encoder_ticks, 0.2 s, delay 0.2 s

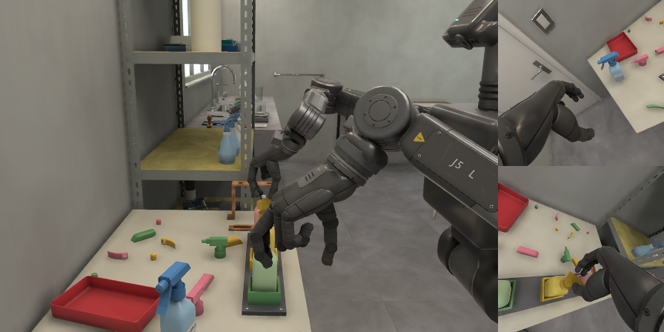R joints 107 36 -101 116 66 -97 110, 468 -156 219, 0 -1 -100, 84 -55 0, 21, tips 15 29 124, 24 65 125, 6 65 125, -10 42 56, -22 42 51. L joints 75 74 -47 121 73 -88 43, 429 329 292, 0 -1 -100, -100 0 0, 68, tips 15 -5 124, 24 -88 125, 6 -89 125, -10 -40 66, -22 -39 59. Torso joints 298. Base. Camera 485 856 564, 2 -96 -26, -100 -2 0
3266,2461,904,3362,2795,942,3303,21,15,29,124,24,65,125,6,65,125,-10,42,56,-22,42,51,2896,2885,1513,3429,2881,1045,2536,68,15,-5,124,24,-88,125,6,-89,125,-10,-40,66,-22,-39,59,298,0,0,2048

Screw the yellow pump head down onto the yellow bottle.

3238,2647,942,3403,2824,1307,2670,40,15,20,124,24,74,125,6,74,125,-10,41,64,-21,40,57,2896,2885,1513,3429,2881,1046,2535,68,15,-6,124,24,-88,125,6,-89,125,-10,-40,66,-21,-39,59,298,0,0,2048
